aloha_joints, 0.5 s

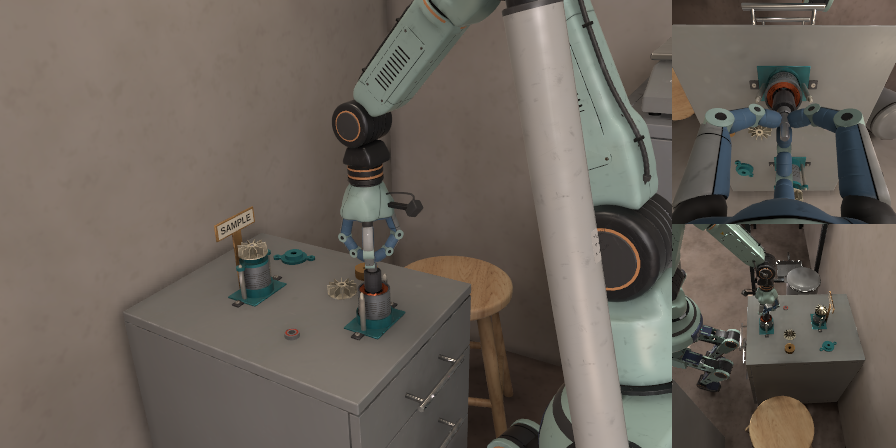R joints -5 5 120 -1 43 -65, 391 34 119, -3 0 -100, 32 95 -1, 7, tips 0 -12 132, 11 7 133, -8 5 132. Torso joints 21. Base. Camera -290 747 624, 67 -63 -40, -70 -71 -6
[-0.089, 0.080, 2.094, -0.024, 0.748, -1.136, 0.05, 0.000, -0.012, 0.132, 0.011, 0.007, 0.133, -0.008, 0.005, 0.132, 0.021, 0.000, 0.000, 0.000]

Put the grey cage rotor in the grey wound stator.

[-0.086, 0.168, 2.115, -0.025, 0.652, -1.136, 0.00, 0.000, -0.004, 0.127, 0.000, 0.000, 0.124, 0.001, 0.001, 0.126, 0.021, 0.000, 0.000, 0.000]
